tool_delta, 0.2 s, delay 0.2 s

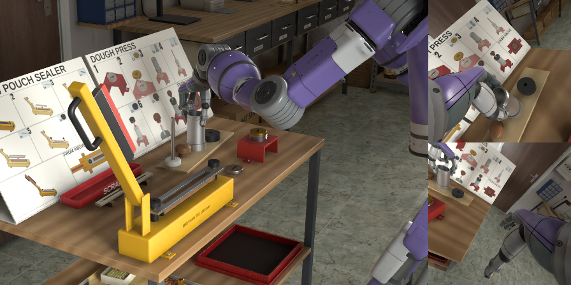R 322 563 1988, 0 100 0, -82 0 57, 96, tips 15 -12 123, 21 106 124, 4 106 125, -13 107 122. L -40 644 1828, 0 100 0, 58 0 -82, 44, tips 15 -18 124, 24 -77 125, 6 -77 125, -10 -40 65. Base. Camera 737, 0 36 93, 100 -1 0

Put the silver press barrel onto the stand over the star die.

R500500500 L500500500500500500482t504457484i498524494m499523492r500500496 B500500500
